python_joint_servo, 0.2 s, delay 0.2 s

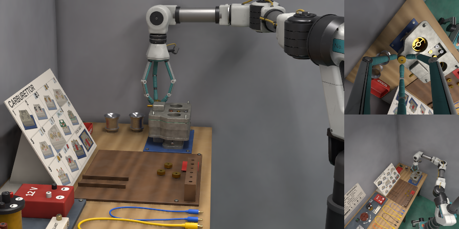R joints 87 117 -89 79 -88 87 71, 183 -761 125, 0 0 -100, 33 94 0, 30, tips 0 -22 200, 18 11 200, -18 11 200. Torso joints 390. Base. Camera 1109 966 644, -48 -83 -28, -87 49 2
arm.servo_j([1.517, 2.040, -1.549, 1.374, -1.534, 1.526, 1.240])
arm.gripper.move(0.030)
arm.move_thumb(0.000, -0.022, 0.200)
arm.move_index(0.018, 0.011, 0.200)
arm.move_middle(-0.018, 0.011, 0.200)
torso.move(0.390)
base.move(0.000, 0.000, 0.000)

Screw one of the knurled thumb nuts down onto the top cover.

arm.servo_j([1.521, 2.041, -1.547, 1.373, -1.534, 1.532, 0.159])
arm.gripper.move(0.031)
arm.move_thumb(0.000, -0.021, 0.200)
arm.move_middle(-0.018, 0.012, 0.200)
